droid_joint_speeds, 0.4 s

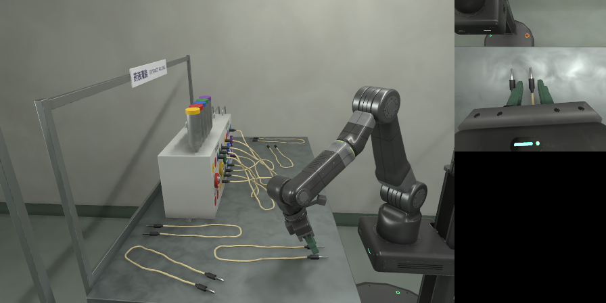R joints -39 39 77 14 87 -151, 415 270 50, -44 -5 -90, -10 100 0, 30. Torso joints 341. Base. Camera 547 1106 686, 14 -92 -36, -99 -13 -5

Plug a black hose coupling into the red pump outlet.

[0.08, 0.26, -0.12, 0.13, 0.16, -0.10, 0.73, 0.000, 0.000, 0.000, 0.000]
